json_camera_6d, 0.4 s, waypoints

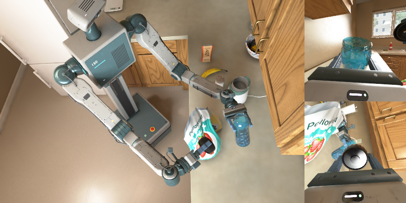R 244 204 1005, 79 -55 29, 3 -44 -90, 77. L 449 127 1102, 14 74 -66, -94 30 13, 72. Camera 2242, -15 -46 -87
{"right": {"position": [0.244, 0.204, 1.005], "rotation": [-0.619, -0.713, 0.330, 0.026, -0.438, -0.898], "gripper": 0.077}, "left": {"position": [0.449, 0.127, 1.102], "rotation": [-0.299, -0.603, -0.740, -0.943, 0.304, 0.134], "gripper": 0.072}}

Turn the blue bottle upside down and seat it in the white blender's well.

{"right": {"position": [0.271, 0.192, 1.002], "rotation": [-0.600, -0.652, 0.463, 0.231, -0.696, -0.681], "gripper": 0.067}, "left": {"position": [0.418, 0.173, 1.101], "rotation": [-0.347, -0.343, -0.873, -0.932, 0.025, 0.361], "gripper": 0.062}}
